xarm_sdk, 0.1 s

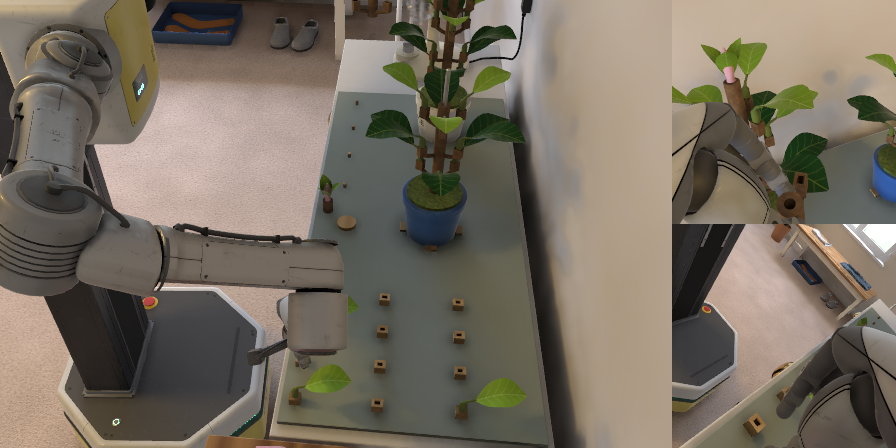R 428 -452 113, 4 4 -100, -29 96 3, 14, tips 15 30 134, 16 72 136, 7 47 80, -11 43 71. L 555 280 369, -7 -49 -87, -99 14 0, 7, tips 16 -32 134, 17 -64 136, 7 -48 68, -11 -46 61. Base. Camera 509 -1104 998, -2 73 -68, 100 2 -1
right.set_servo_cartesian([427.7, -452.0, 113.2, 178.3, 2.8, -163.3])
right.set_gripper_position(113)
right.move_thumb(15.1, 29.6, 133.9)
right.move_index(16.3, 72.3, 135.6)
right.move_middle(7.1, 46.9, 80.4)
right.move_ring(-10.6, 43.4, 71.4)
left.set_servo_cartesian([555.0, 279.8, 369.3, -180.0, -29.5, -98.2])
left.set_gripper_position(58)
left.move_thumb(15.6, -32.4, 134.0)
left.move_index(17.5, -63.9, 135.7)
left.move_middle(7.2, -47.5, 68.2)
left.move_ring(-10.9, -45.8, 60.8)
base.move(0.0, 0.0, 0.0)

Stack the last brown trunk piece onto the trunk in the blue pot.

right.set_servo_cartesian([417.8, -478.0, 69.1, 178.9, 1.5, -163.3])
right.set_gripper_position(114)
right.move_thumb(15.0, 29.8, 133.9)
right.move_index(16.7, 71.7, 134.9)
right.move_middle(7.1, 47.0, 80.6)
right.move_ring(-10.6, 43.4, 71.5)
left.set_servo_cartesian([554.2, 229.2, 412.5, -180.3, -29.4, -98.9])
left.set_gripper_position(0)
left.move_thumb(16.5, -44.1, 131.0)
left.move_index(18.4, -51.9, 131.5)
left.move_middle(7.1, -47.5, 68.1)
left.move_ring(-10.9, -45.1, 61.2)
